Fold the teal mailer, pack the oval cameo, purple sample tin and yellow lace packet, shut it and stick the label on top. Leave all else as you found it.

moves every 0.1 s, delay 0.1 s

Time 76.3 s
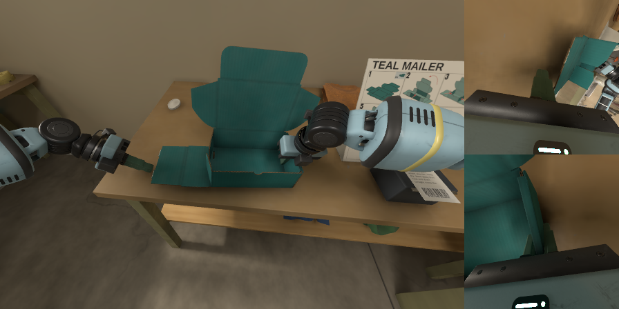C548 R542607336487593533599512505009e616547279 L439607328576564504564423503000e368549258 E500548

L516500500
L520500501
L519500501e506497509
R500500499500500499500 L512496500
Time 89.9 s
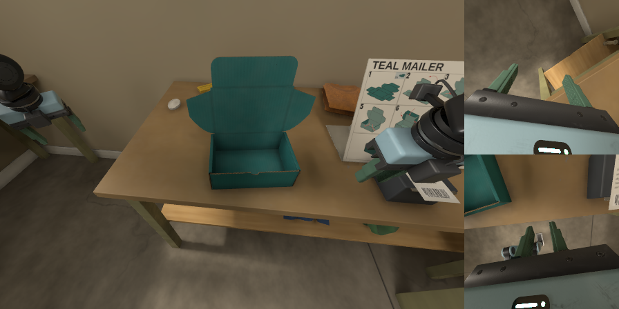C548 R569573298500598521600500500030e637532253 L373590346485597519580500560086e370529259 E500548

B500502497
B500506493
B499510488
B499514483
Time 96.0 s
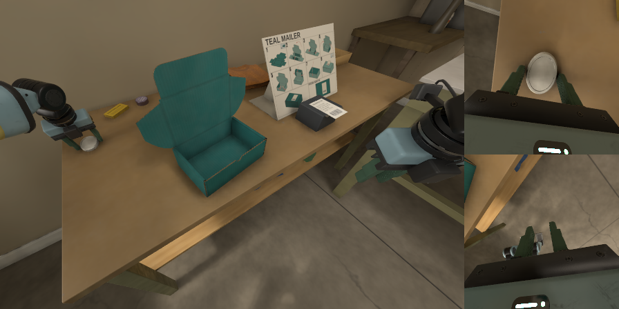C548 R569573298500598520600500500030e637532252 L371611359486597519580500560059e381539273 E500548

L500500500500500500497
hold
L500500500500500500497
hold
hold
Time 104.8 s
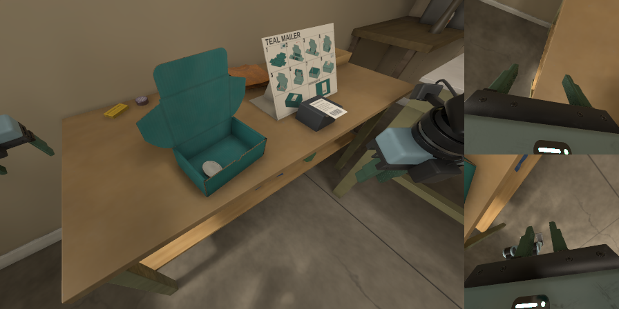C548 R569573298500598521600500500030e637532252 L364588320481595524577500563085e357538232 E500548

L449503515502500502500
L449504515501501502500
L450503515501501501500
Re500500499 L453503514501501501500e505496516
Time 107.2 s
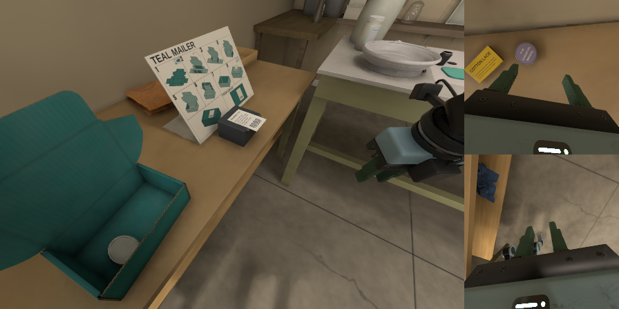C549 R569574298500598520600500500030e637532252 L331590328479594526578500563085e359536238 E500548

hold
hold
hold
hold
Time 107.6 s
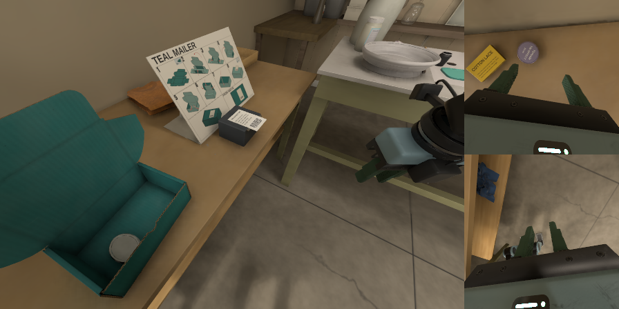C548 R569573298500598520600500500030e637532252 L331590329479594527578500562085e359536239 E500548

hold
L491509501
L483518502500500500497
L479522502
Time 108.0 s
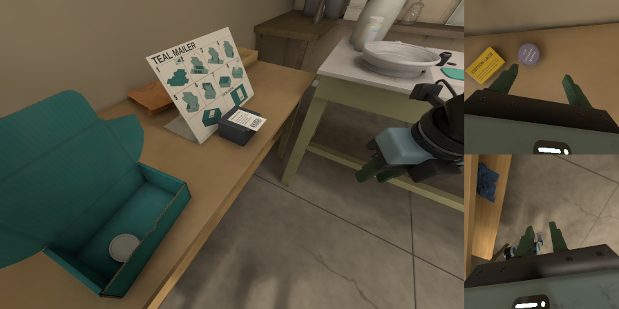C548 R569573298500598521600500500030e637532252 L328593329479594527578500562085e359536239 E500548

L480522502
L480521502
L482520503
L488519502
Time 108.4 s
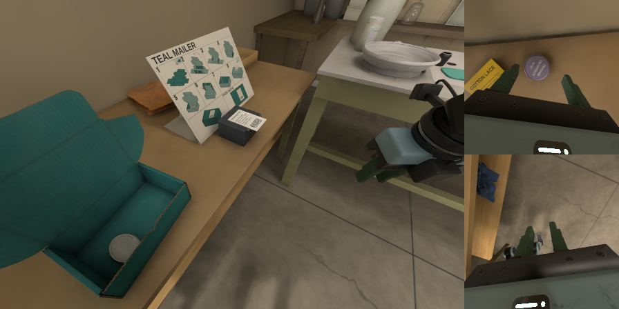C548 R569573298500598521600500500030e637532252 L319602330479594527578500562082e361539244 E500548

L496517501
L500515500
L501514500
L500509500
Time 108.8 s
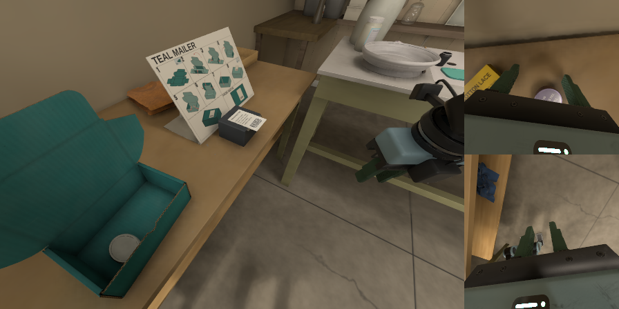C548 R569573298500598521600500500030e637532252 L317609330479594527578500562082e362542247 E500548

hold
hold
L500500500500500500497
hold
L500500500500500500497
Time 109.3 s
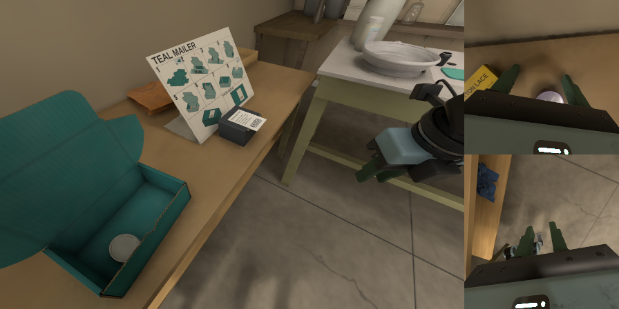C548 R569573298500598521600500500030e637532252 L317611330478594527578500562079e362543248 E500548

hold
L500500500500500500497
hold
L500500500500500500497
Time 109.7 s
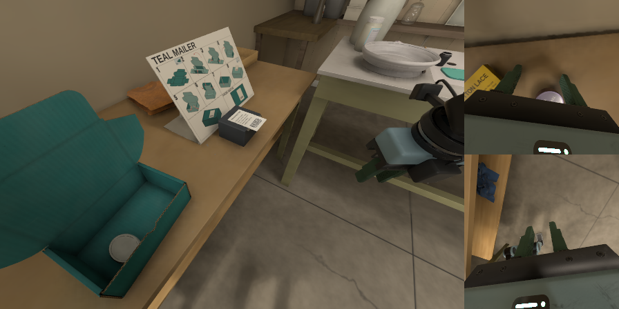C548 R569573298500598521600500500030e637532252 L317611330478594527578500562073e362543248 E500548

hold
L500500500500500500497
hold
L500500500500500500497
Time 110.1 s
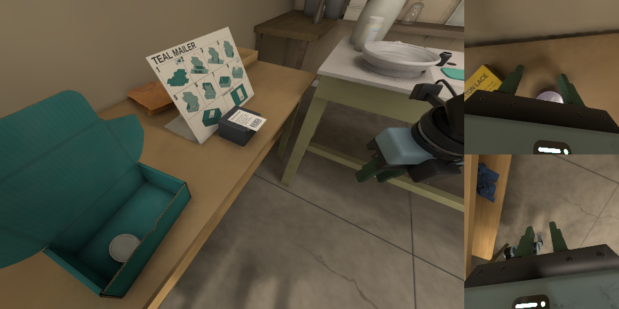C548 R569573298500598521600500500030e637532252 L317611330478594527578500562067e362543248 E500548

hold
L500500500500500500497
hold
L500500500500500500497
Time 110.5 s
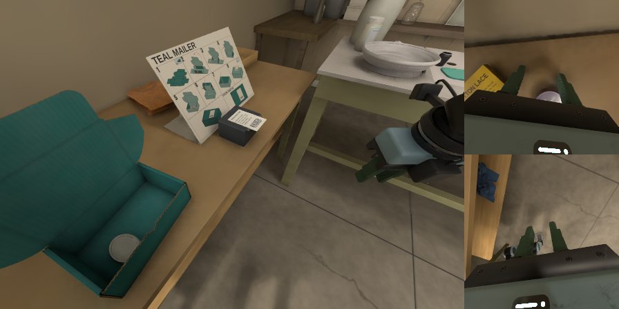C548 R569573298500598521600500500030e637532252 L317611330478594527578500562061e362543248 E500548

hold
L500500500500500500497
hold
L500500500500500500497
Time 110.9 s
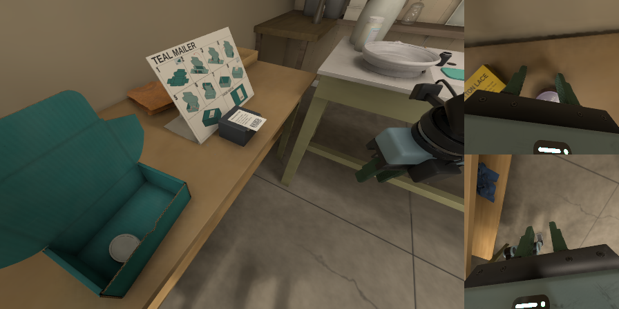C548 R569573298500598521600500500030e637532252 L317611330478594527578500562055e362543248 E500548

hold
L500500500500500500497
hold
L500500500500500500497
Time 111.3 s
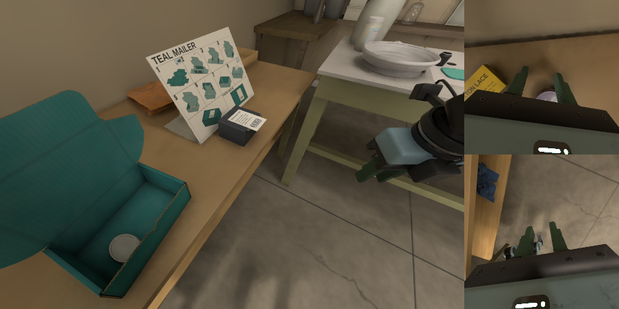C548 R569573298500598521600500500030e637532252 L317611330478594527578500562049e362543248 E500548

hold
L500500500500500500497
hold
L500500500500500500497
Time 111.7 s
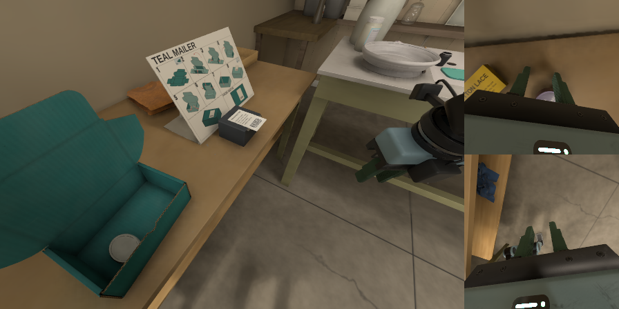C548 R569573298500598521600500500030e637532252 L317611330478594527578500562043e362543248 E500548

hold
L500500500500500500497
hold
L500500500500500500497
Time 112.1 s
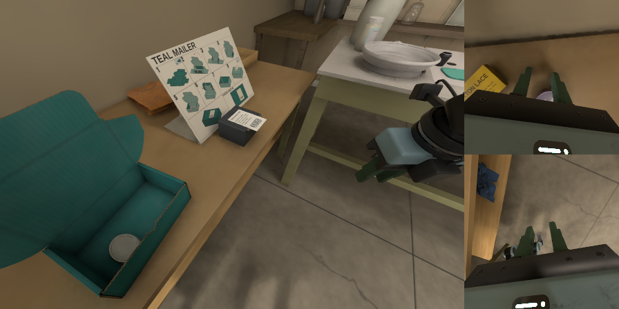C548 R569573298500598521600500500030e637532252 L317611330478594527578500562037e362543248 E500548

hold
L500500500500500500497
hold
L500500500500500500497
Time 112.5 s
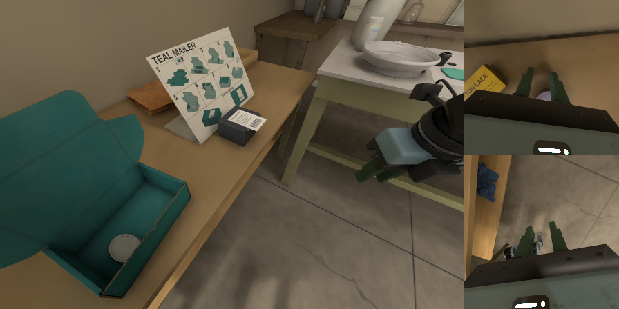C548 R569573298500598521600500500030e637532252 L317611330478594527578500562031e362543248 E500548

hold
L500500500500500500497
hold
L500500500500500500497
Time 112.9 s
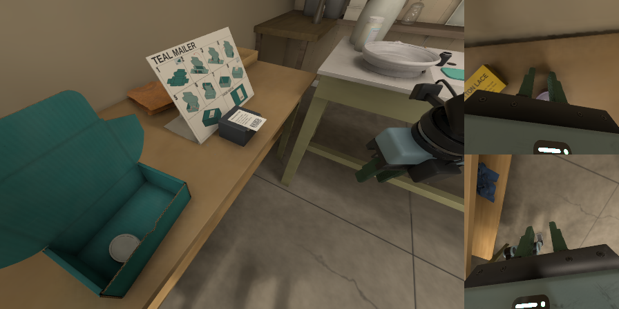C548 R569573298500598521600500500030e637532252 L317611330478594527578500562025e362543248 E500548

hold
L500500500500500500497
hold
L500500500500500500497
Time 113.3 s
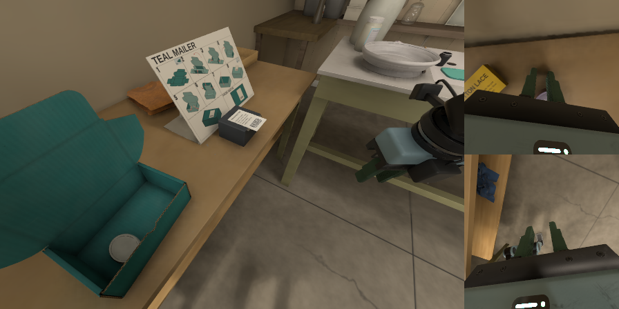C548 R569573298500598521600500500030e637532252 L317611330478594527578500562019e362543248 E500548

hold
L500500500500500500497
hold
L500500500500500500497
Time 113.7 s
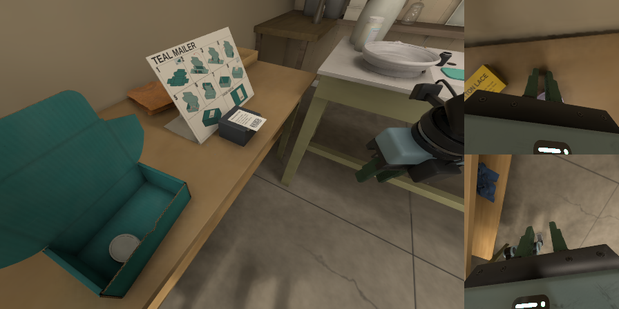C548 R569573298500598521600500500030e637532252 L317611330478594527578500562013e362543248 E500548

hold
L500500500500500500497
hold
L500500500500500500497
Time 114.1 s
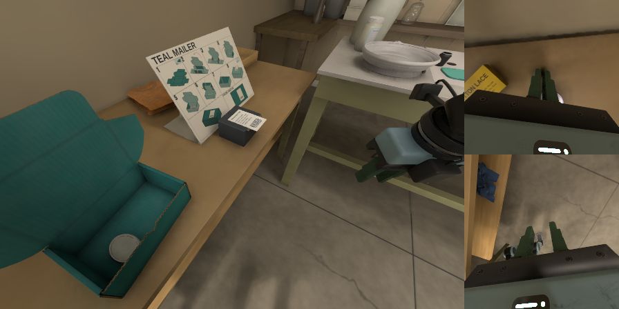C548 R569573298500598521600500500030e637532252 L317611330478594527578500562005e362543248 E500548

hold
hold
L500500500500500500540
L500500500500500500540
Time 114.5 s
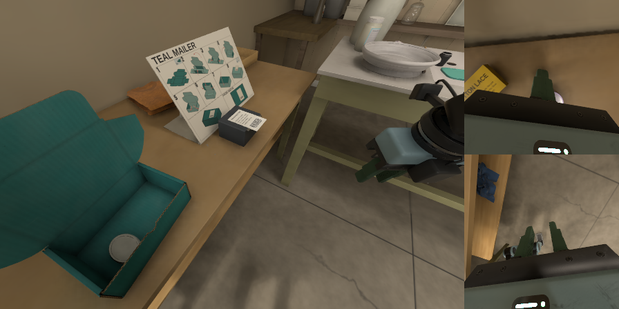C548 R569573298500598521600500500030e637532252 L317611330478594527578500562000e362543248 E500548

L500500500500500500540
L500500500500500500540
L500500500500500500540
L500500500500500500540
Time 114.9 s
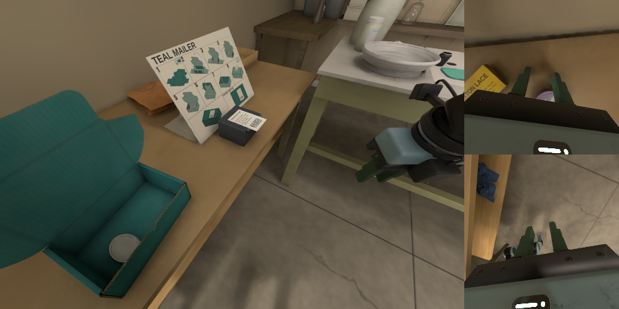C548 R569573298500598521600500500030e637532252 L317611330478594527578500562048e362543248 E500548

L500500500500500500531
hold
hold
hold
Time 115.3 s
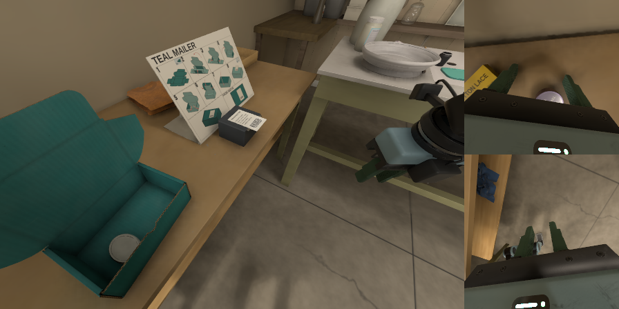C548 R569573298500598521600500500030e637532252 L317611330478594527578500562086e362543248 E500548

L500494500
L500482500
L500473499
Re500500499 L500471499e499488497
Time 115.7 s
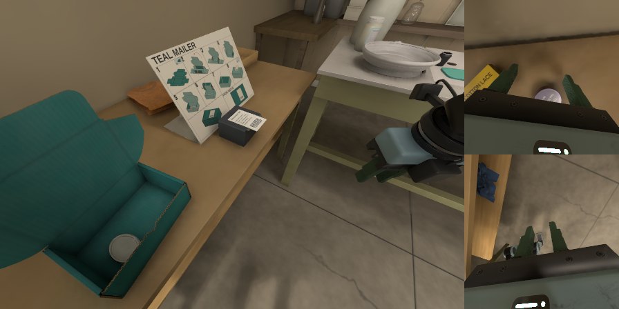C548 R569573298500598521600500500030e637532252 L317606330478594527578500562086e362542247 E500548

L500471500
L500471500
L500478499
L500489500
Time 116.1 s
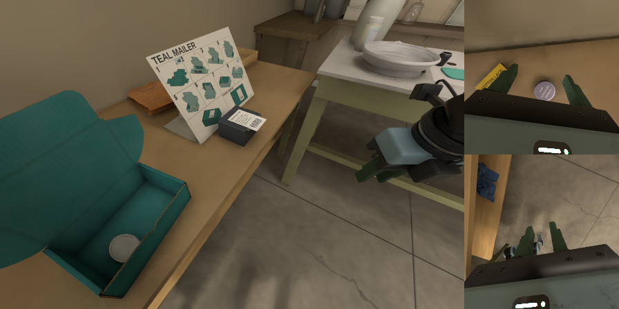C548 R569573298500598521600500500030e637532252 L317593330478594527578500562086e361537245 E500548

hold
hold
hold
L508508496
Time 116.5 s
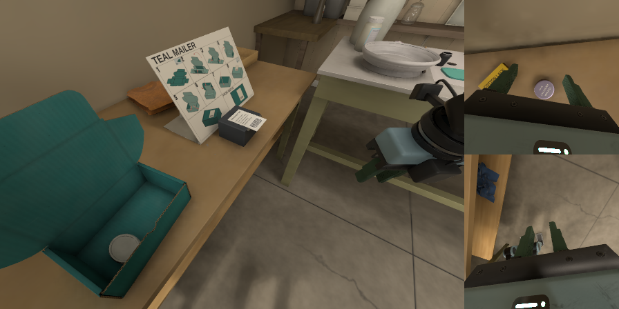C548 R569573298500598521600500500030e637532252 L317592330479594527578500562086e361536245 E500548

L516516492500500500497
L518519490
L519518491500500500497
L519519491
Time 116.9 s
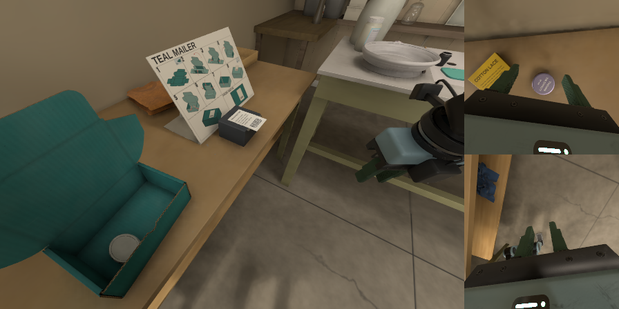C548 R569573298500598521600500500030e637532252 L324598327478594527578500562081e359538240 E500548

L518519492
L511518495
L503516498
L500516500
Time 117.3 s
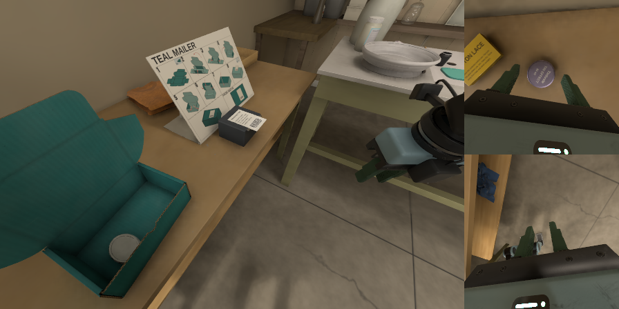C548 R569573298500598521600500500030e637532252 L330606324478594527578500563081e358541235 E500548

L500515501
L500509500
hold
hold
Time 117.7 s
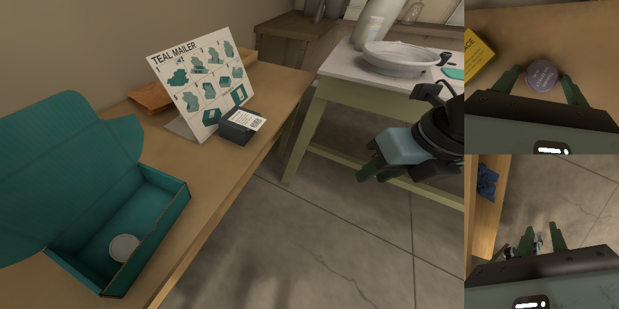C548 R569573298500598521600500500030e637532252 L330611324478594527578500562081e358542236 E500548

L500501500500500500497
L500501500500500500496
hold
L500500500500500500497
hold
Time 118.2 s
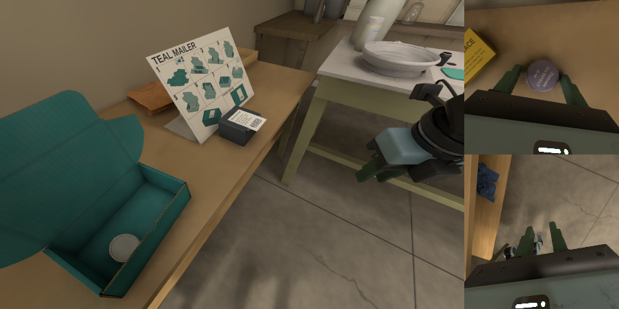C548 R569573298500598521600500500030e637532252 L330611324478594527578500562077e358542236 E500548

L500500500500500499497
hold
L500501500500500500497
hold
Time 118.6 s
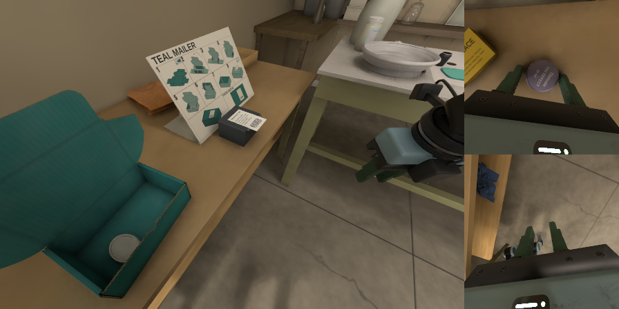C548 R569573298500598521600500500030e637532252 L330611324479594527578500562071e358542236 E500548

L500501500500500500497
hold
L501500501500500500497
hold
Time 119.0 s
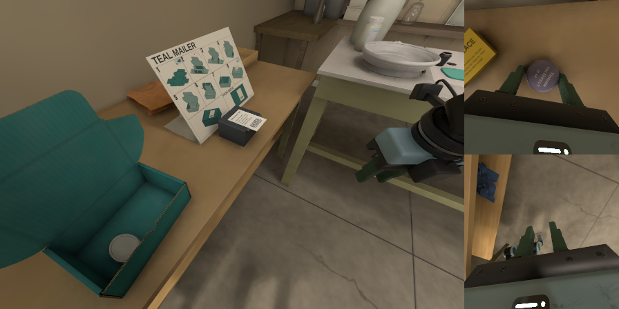C548 R569573298500598521600500500030e637532252 L330611324478594527578500562065e358542236 E500548

L500500501500500499497
hold
L500500500500500500497
hold
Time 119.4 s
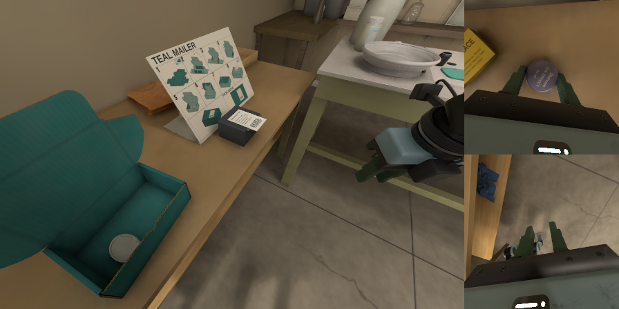C548 R569573298500598521600500500030e637532252 L330611324479594526578500563059e358542237 E500548

L500500500500500500497
hold
hold
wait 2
L500491499
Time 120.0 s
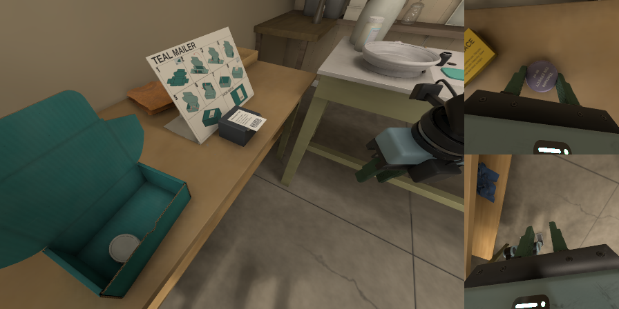C548 R569573298500598521600500500030e637532252 L330611324479594526578500563055e358542237 E500548

L500480499
Re500500499 L500471500e499491496
L500467500
L500465500
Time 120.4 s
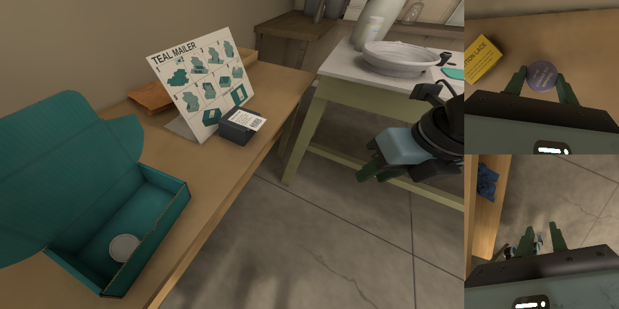C548 R569573298500598521600500500030e637532252 L330600324479594527578500562055e358539235 E500548

L500469500
L500480500
L500493500
hold
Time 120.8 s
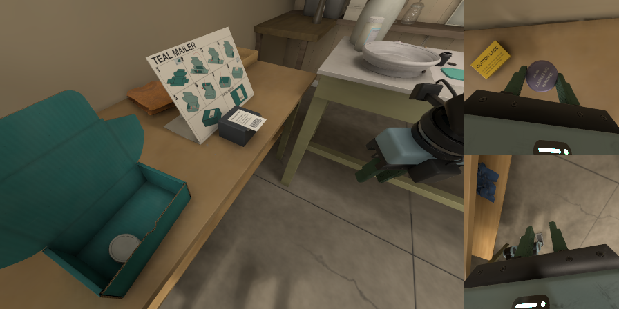C548 R569573298500598521600500500030e637532252 L330591324479594526578500563055e357538234 E500548

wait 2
B499500501
B493500509
B482499525
B470497541
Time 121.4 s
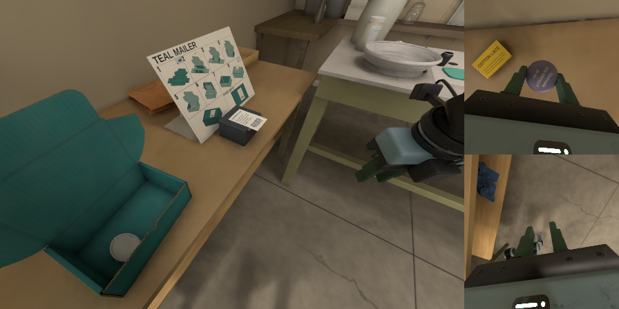C549 R569574298500598520600500500030e637532252 L330591324479594526578500563055e357537234 E500548

B460495555
B454495563
B453495566
B455495563
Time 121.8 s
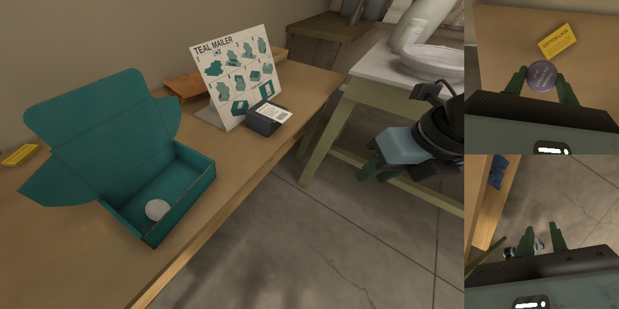C548 R569573298500598520600500500030e637532252 L330591324479594526578500563055e358538234 E500548

B460495556
B469496544
B480498529
B492499512
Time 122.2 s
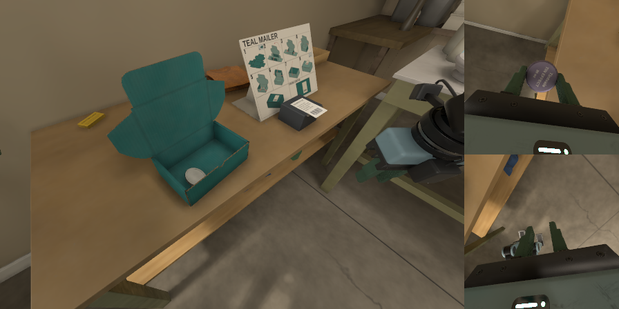C548 R569573298500598521600499500030e637532254 L330591324479594527578500562055e357538233 E500548

hold
hold
hold
hold
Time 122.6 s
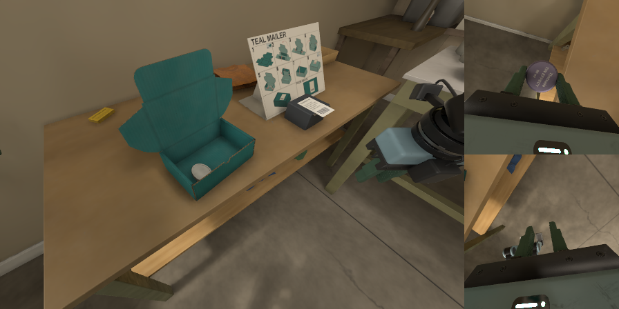C549 R569573298500598520600500500030e637532252 L330591324479594526578500562055e357538234 E500548

hold
hold
hold
L522498493500499500500
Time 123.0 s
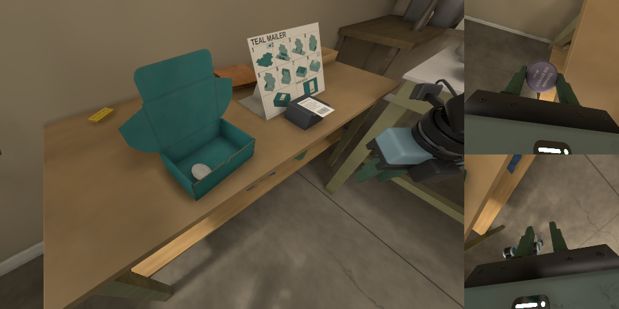C548 R569573298500598521600500500030e637532252 L330591324479594526578500563055e357538234 E500548

L544496487
L552495484500499501500
L552495485500498500500
L552496485
